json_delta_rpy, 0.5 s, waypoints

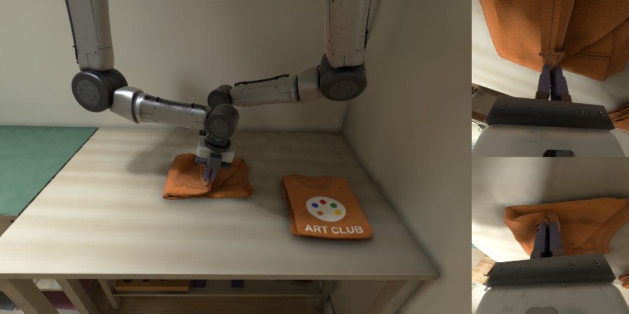R 182 54 856, -12 19 -97, 51 -83 -23, 4. L 57 -23 856, -12 19 -97, 51 -83 -23, 7. Base. Camera -397 -343 1308, 73 38 -57, 48 -88 3

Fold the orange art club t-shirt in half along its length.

{"right": {"position": {"x": 20.1, "y": -32.6, "z": -19.7}, "rotation": {"roll": 3.1, "pitch": 2.0, "yaw": 0.1}, "grip": 0.06}, "left": {"position": {"x": 20.3, "y": -32.2, "z": -19.9}, "rotation": {"roll": 3.2, "pitch": 2.1, "yaw": 0.0}, "grip": 0.00}}
